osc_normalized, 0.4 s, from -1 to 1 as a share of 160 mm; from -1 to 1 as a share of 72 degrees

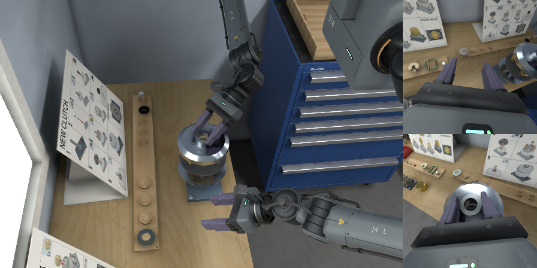R 418 20 195, 65 46 -60, 57 -82 0, 50. L 423 287 214, 75 -33 -57, -41 -91 -1, 60. Base. Camera 526 782 1073, -9 -65 -75, -99 10 3

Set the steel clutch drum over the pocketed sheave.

[-0.004, 0.025, -0.061, -0.001, 0.001, 0.005, 0.07, 0.000, 0.000, 0.000, 0.000, 0.000, 0.000, -0.28, 0.000, 0.000, 0.000]
